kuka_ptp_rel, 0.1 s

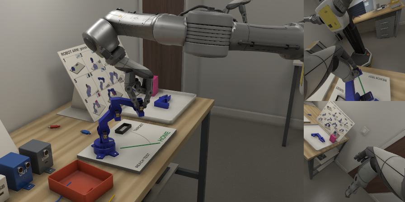R joints 64 106 -49 115 -77 59 -165, 498 -361 302, 0 0 -100, 96 29 0, 104, tips 9 -10 133, 25 112 135, 6 113 135, -11 113 131. L joints 77 78 -73 83 130 -111 -107, 530 474 175, -11 12 -99, 73 68 0, 0, tips 17 -39 133, 17 -60 135, 7 -49 68, -12 -46 60. Torso joints 705. Camera 53 1268 545, 45 -81 -36, -88 -48 0

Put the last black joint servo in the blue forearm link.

L: PTP_REL {A1 0.63, A2 -1.06, A3 -0.91, A4 -0.69, A5 -0.36, A6 -1.16, A7 1.09}
L: GRIP(0.2)
